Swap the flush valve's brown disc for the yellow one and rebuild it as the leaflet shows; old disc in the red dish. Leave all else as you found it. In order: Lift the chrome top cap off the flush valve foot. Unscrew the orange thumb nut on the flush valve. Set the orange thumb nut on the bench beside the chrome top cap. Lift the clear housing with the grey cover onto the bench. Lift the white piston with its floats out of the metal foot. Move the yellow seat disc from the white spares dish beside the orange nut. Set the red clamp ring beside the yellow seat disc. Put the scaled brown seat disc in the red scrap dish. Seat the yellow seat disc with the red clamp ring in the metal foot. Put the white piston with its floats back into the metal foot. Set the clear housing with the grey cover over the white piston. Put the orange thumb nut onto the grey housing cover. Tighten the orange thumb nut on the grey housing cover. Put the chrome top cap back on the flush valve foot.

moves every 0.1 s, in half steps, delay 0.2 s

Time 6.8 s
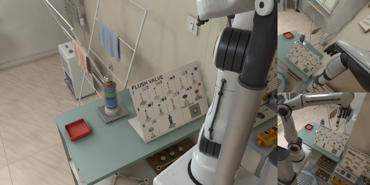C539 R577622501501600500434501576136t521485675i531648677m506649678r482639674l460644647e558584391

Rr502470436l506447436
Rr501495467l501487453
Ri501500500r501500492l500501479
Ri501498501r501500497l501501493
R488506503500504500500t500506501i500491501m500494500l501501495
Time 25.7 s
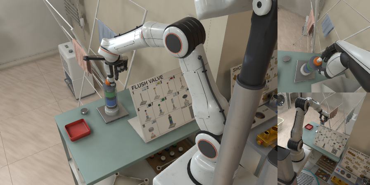C539 R465704528500600500502500600034t522538676i534594677m508592677r486561580l469560572e534593428

R473502518i500505500r500498505l501498505
R465500515r500497508l501498507
R460498505i501503501m500501501r500498507l501499506
R462498499l501499506
R462498497m500501500r500500503
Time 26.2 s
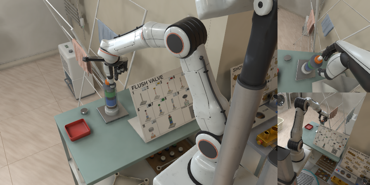C539 R463704527500600500503500600048t521532676i533602678m509600677r486558587l469557578e533594428

R464498495500500502500i500498500
R465498486
R470498474i500498500m500496499
R485498491
R504500524m500491498
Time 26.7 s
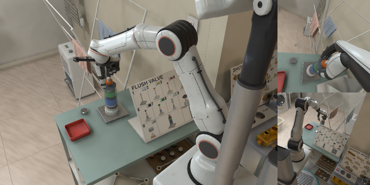C539 R452704526500600500503500600051t521532676i534602678m509606679r486557594l470556584e527597430

R516500551m500491498
R520498561
R523496536m500501500
R528498498m500503501
R539498481
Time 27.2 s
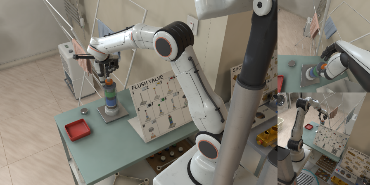C539 R452704534500600500502500600047t521532676i534601678m509598677r486557594l470556584e525599434

R547498489t494504500
R547498507t494504500
R540498523t495506500
R531498508t497507499
R522498470t499507499
